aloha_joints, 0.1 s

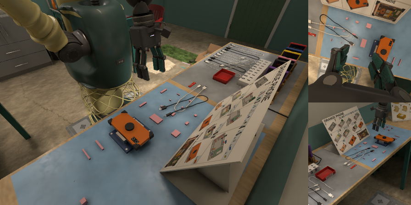R joints 159 30 39 120 -48 -62 55, 600 -124 203, 17 0 -99, 0 -100 0, 65. Torso joints 419. Base. Camera 947 -449 480, -53 52 -67, 70 71 -1
[2.783, 0.529, 0.680, 2.090, -0.841, -1.078, 0.960, 0.58, 0.419, 0.000, 0.000, 0.000]

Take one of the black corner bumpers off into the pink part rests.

[2.833, 0.619, 0.611, 2.201, -0.981, -1.016, 1.006, 0.29, 0.419, 0.000, 0.000, 0.000]
